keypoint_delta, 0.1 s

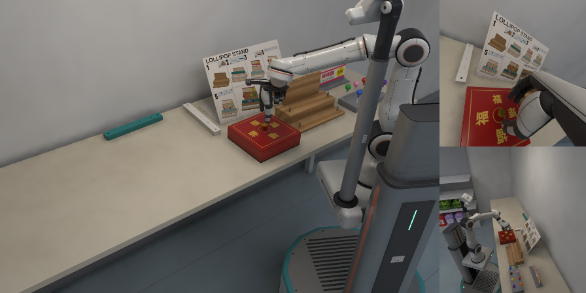R 196 901 1487, 0 100 2, -1 -2 100, 57, tips 21 27 177, 34 106 178, 9 106 178, -14 57 89, -31 57 81. Base. Camera 1045, 1 58 81, 100 -1 0

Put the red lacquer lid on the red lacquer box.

R500461502500500493500501502t500499500i500500500m500500500r500500503l501500501 B500500500
